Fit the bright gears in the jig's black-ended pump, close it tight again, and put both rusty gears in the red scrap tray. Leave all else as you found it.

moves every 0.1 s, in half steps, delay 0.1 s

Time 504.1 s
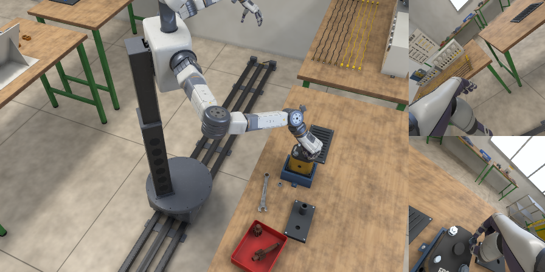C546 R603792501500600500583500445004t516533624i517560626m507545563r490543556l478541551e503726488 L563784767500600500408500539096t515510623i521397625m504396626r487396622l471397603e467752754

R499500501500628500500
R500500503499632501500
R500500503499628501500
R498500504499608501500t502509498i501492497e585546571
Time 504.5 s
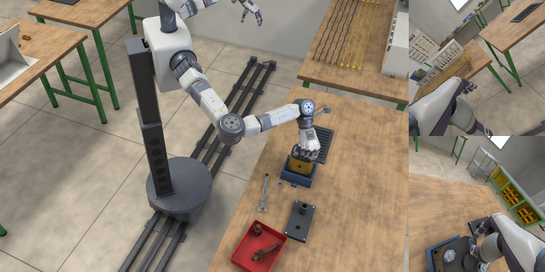C546 R603792501501600501523500403005t516531624i517558625m507545563r490543556l478541551e518744497 L563784767500600500408500539096t515510623i521397625m504396626r487396622l471397603e467752754

R498500504499556501500t501502500i500499500
R500500503499498501500t501499500i500502500
R500500500499446501500t501496500i500503500
R500500500500414500500t501496500i500503500
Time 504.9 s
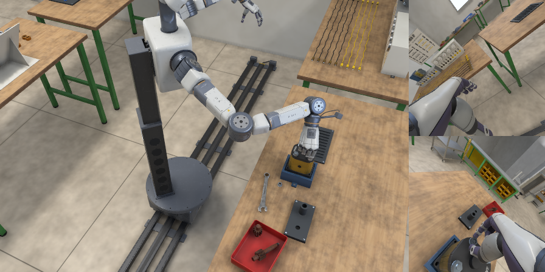C546 R603792502500600500485500401008t516531624i516561626m507545563r490543556l478541551e527749505 L563784767500600500408500539096t515510623i521397625m504396626r487396622l471397603e467752754

R500500500500390500500t500498500i500502500
R500500500500378500500i500503500r500500501
R500498500501370501500m500500502r500499502l500500501
R499498501503376500500t499500500i499502500m500498506r500498504
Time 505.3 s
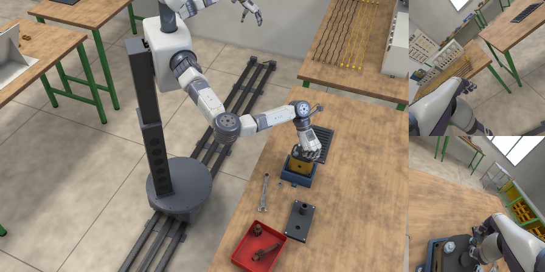C546 R603793502499600499556499417012t516528624i517564626m507545563r490543556l478541551e514740493 L563784767500600500408500539096t515510623i521397625m504396626r487396622l471397603e467752754

R500496500501392499500m500498507r500499503l501498505
R500498500501406499500m500499507r500499506l500499503
R501500499501414499500m500500505r500499505
R503500497503422500500m500500502r500499505l501499503
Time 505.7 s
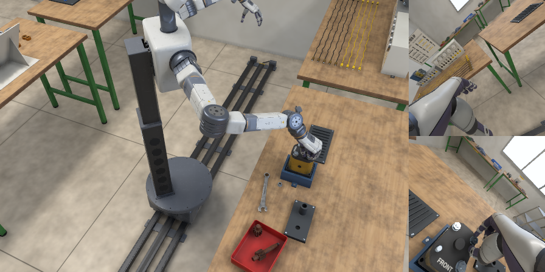C546 R602792502499600499595501468012t515528624i516566626m507543570r490541561l478540555e502724488 L563784767500600500408500539096t515510623i521397625m504396626r487396622l471397603e467752754

R502498496501428499500m500500502r500500502
R503496497501430499500r500500501l501499503
R501498499501426499500r500500501
R503500500501422499500l500500501
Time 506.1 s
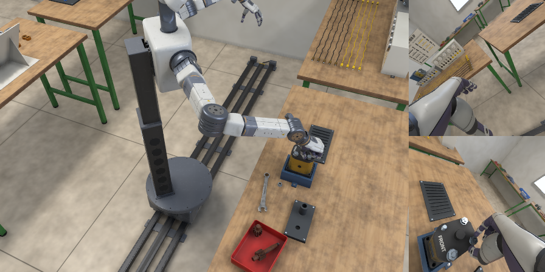C546 R603792502499600499597501525012t515528624i516566626m507543574r490540565l479539559e501723488 L563784767500600500408500539096t515510623i521397625m504396626r487396622l471397603e467752754

R503500500501420499500
R503500500500410500500
R501500501500394500500e582580542
R501502501500390500500t500504500i500494499
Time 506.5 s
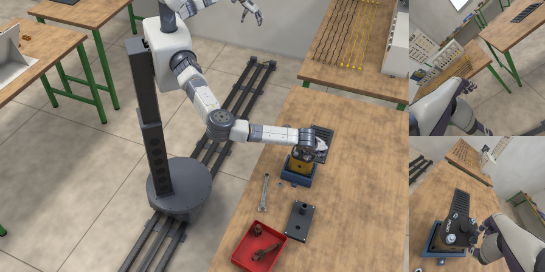C546 R603792501500600499568500573012t515528624i516566626m507543574r490540566l479539559e507732490 L563784767500600500408500539096t515510623i521397625m504396626r487396622l471397603e467752754

R501502501500402500500
R500502503500430503500t500504500i500494500
R497500503498456504500t500503500i500501500
R497498500497478503500t500499500i500499500
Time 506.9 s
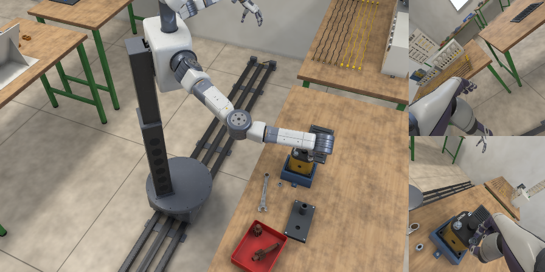C546 R604792502501600501515499599006t515531624i515561626m507543574r490540566l479539559e526743502 L563784767500600500408500539096t515510623i521397625m504396626r487396622l471397603e467752754

R497500497496496501500t500505498i501494498r500500499
R499500499499518501500t501511497i502489497m500500497r500500497l500500498
R500502497499546501500t501513496i502486495l501500497e442490455
R499500496500576500500m500500497r500500497
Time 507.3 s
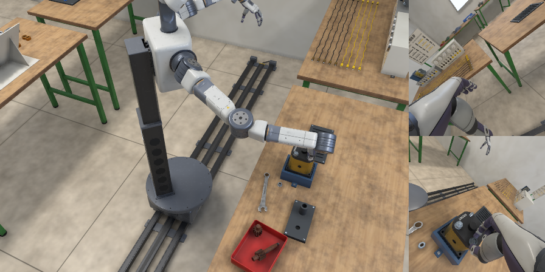C546 R603792502500600500517500599004t515532624i516560625m507543572r490540564l479539558e528744504 L563784767500600500408500539096t515510623i521397625m504396626r487396622l471397603e467752754

R497500497499604499500t502513496m500500497r500500497l501501497
R497498497500612497500m500500497r500500497
R499498499501604499500t502512497m500500497r500500497l500500498
R499500499501590499500m500500497r500500497l500500498
